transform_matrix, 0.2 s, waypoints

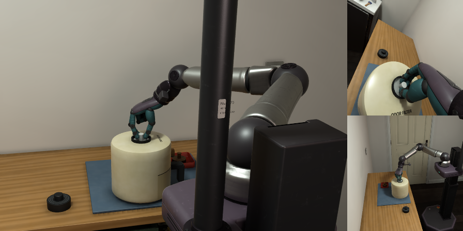R 633 68 218, 2 4 -100, 54 84 4, 10, tips 15 32 124, 25 58 126, 6 56 125, -10 43 56, -22 42 51. Base. Camera -693 472 778, 88 -34 -33, -35 -93 3
matrix: -0.840 0.543 0.022 0.633 0.543 0.839 0.036 0.068 0.002 0.042 -0.999 0.218; gripper: 0.010; thumb: 0.015 0.032 0.124; index: 0.025 0.058 0.126; middle: 0.006 0.056 0.125; ring: -0.010 0.043 0.056; little: -0.022 0.042 0.051
base: 0.000 0.000 0.000

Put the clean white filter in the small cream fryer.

matrix: -0.840 0.542 0.030 0.634 0.543 0.839 0.041 0.069 -0.003 0.050 -0.999 0.229; gripper: 0.030; thumb: 0.015 0.022 0.124; index: 0.025 0.070 0.125; middle: 0.006 0.069 0.125; ring: -0.010 0.042 0.058; little: -0.022 0.041 0.054
